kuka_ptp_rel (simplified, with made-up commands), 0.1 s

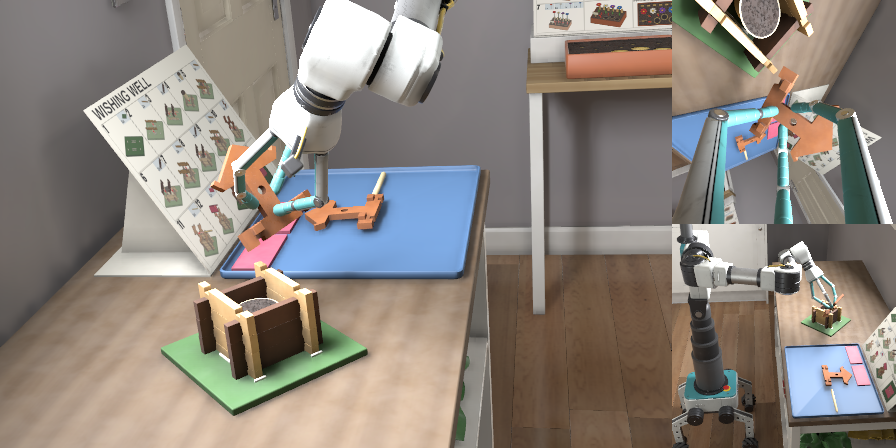R joints 97 26 -104 114 58 -104 117, 638 -117 967, 48 -43 -76, 71 -33 63, 25, tips 0 -17 197, 19 8 199, -18 8 199. Torso joints 330. Base. Camera 315 948 1383, 20 -90 -38, -98 -18 -10

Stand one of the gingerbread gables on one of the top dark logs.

PTP_REL {A1 1.92, A2 -3.46, A3 -3.22, A4 -1.31, A5 0.24, A6 -0.61, A7 4.25}
GRIP(10.6)
